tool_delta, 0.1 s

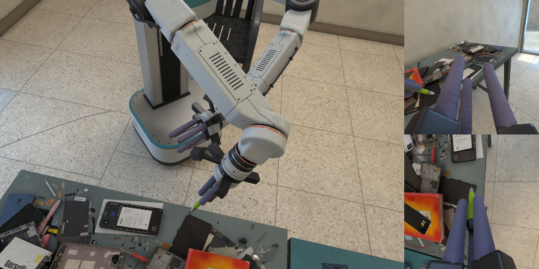R 46 649 285, -44 88 -17, -53 -10 84, 13. L -29 611 427, -78 0 -62, -62 -2 78, 38. Camera 1513, 5 80 59, 100 -6 0

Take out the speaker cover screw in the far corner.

R502501499500500507487 L500500500
